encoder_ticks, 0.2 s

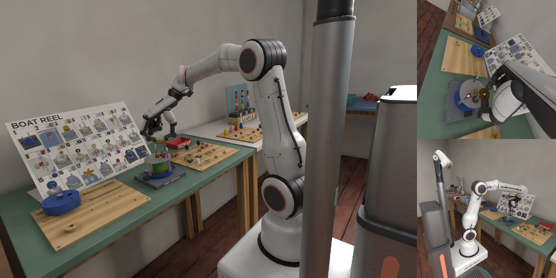R joints 13 9 91 16 83 -108, 613 15 146, 4 3 -100, 50 86 4, 17, tips 24 40 155, 24 91 157, 9 64 89, -15 60 79, -31 59 72. Torso joints 365. Base. Camera -160 533 426, 66 -69 -30, -74 -67 -8
2201,2155,3085,2229,2996,814,17,24,40,155,24,91,157,9,64,89,-15,60,79,-31,59,72,365,0,0,2048

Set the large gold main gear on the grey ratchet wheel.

2201,2156,3092,2234,2988,812,2,24,46,152,25,84,153,9,64,89,-15,61,79,-30,59,72,365,0,0,2048
